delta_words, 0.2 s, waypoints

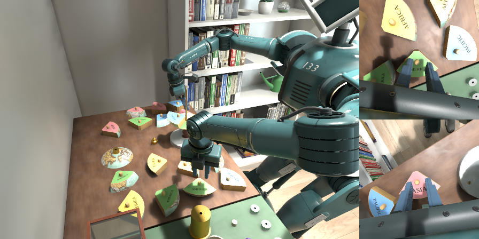R 30 541 976, 34 94 1, 2 1 -100, 26. L 64 541 540, 5 98 17, 96 0 -29, 26. Base. Camera 616, 0 53 85, 100 1 0

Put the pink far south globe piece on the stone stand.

R right 0 L left 2 down 13 near 1 tipaway 0 B500500500
